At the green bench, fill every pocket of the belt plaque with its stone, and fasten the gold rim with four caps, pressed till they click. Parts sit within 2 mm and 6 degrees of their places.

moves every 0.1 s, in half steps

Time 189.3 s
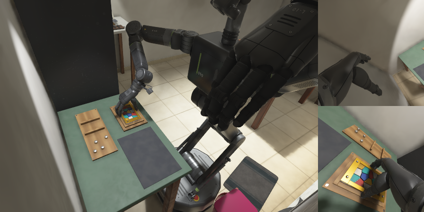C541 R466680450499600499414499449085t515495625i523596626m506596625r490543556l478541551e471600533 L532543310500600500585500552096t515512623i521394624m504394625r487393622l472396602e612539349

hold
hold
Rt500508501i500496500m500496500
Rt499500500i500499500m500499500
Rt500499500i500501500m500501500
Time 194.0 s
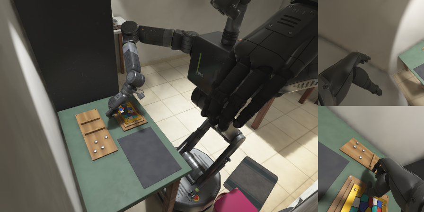C541 R456673429498600499414497449018t517525607i516573608m506544574r490541566l479539559e466595516 L532544310500600500585500552096t515512623i521394624m504394625r487393622l472396602e612539349

R472498446t500504500i501494500
R472498446t499496499i500499499m500500499
R472498446t499493500i500497500m501500500
R474500447t500499500i500495500
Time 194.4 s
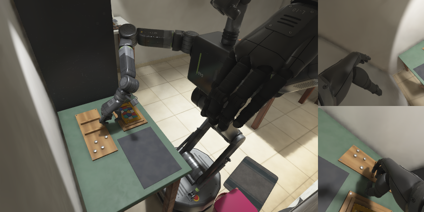C541 R451673419498600499414497449017t517525606i517569607m506544574r490541566l479539559e464596506 L532543310500600500585500552096t515512623i521394624m504394625r487393622l472396602e612539349

R473508448m500500501
R474518453t501504500
R480530462t501504500i500499500
R486534474t500501499i500498499m500500499
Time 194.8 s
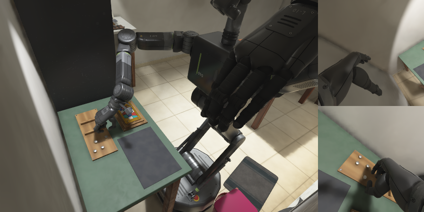C541 R445678408498600499414498449011t517528607i518565608m506543574r490541566l479539559e464599496 L532544310500600500585500552096t515512623i521394624m504394625r487393622l472396602e612539349

R493530488t500499500i500499500m500501500
R499520498t500499500m500501500
Rt500502499i500498499m500500499
R501500502t500503500i500501500m500500501
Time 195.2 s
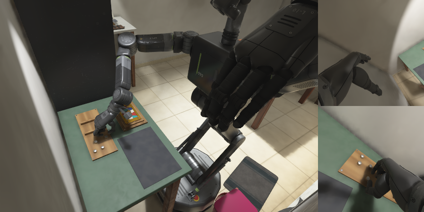C541 R444682407497600499414497449010t517528606i518563607m506544573r490541566l479539559e465602493 L532543310500600500585500552096t515512623i521394624m504394625r487393622l472396602e612539349

Ri500498499m500499500
Ri500501501m500500501
hold
R500504502
R500512502
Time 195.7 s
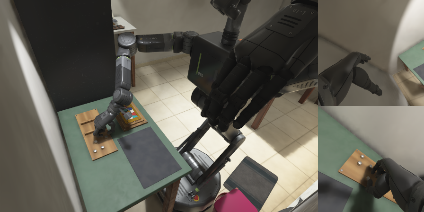C541 R444683407497600499414497449009t517530606i518564608m506543574r490541566l479539559e465602493 L532544310500600500585500552096t515512623i521394624m504394625r487393622l472396602e612539349

R501516504
R501514504
R501510502
hold
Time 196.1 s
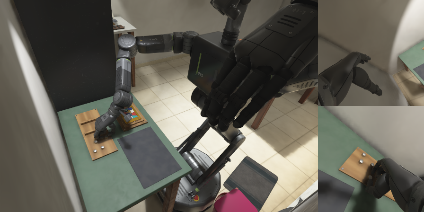C541 R444686407497600499414497449009t517530606i518564608m506543574r490541566l479539559e465604492 L532543310500600500585500552096t515512623i521394624m504394625r487393622l472396602e612539349

R500502502
Rt500501500i500498500
Rt500505500i500495500
hold
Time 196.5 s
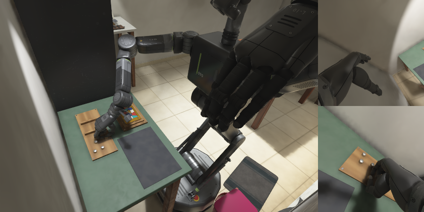C541 R444686407497600499414497449007t517531606i518563608m506543574r490541566l479539559e465604492 L532544310500600500585500552096t515512623i521394624m504394625r487393622l472396602e612539349

Ri500494500
Ri501494500
Rt500498499i500498498
R501498502t501502498i501496497m500500498r500500498l500500499
